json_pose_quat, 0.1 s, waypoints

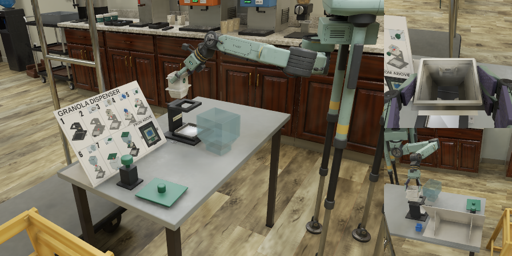R 810 150 265, 71 -14 -68, -21 -98 -2, 85. Base. Camera 375 1539 686, 24 -88 -42, -97 -25 -4
{"arm": {"position": [0.810, 0.150, 0.265], "rotation": [0.035, 0.912, -0.100, 0.396], "gripper": 0.085}, "base": [0.000, 0.000, 0.000]}

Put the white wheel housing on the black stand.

{"arm": {"position": [0.780, 0.168, 0.255], "rotation": [0.064, 0.903, -0.162, 0.393], "gripper": 0.075}, "base": [0.000, 0.001, 0.000]}
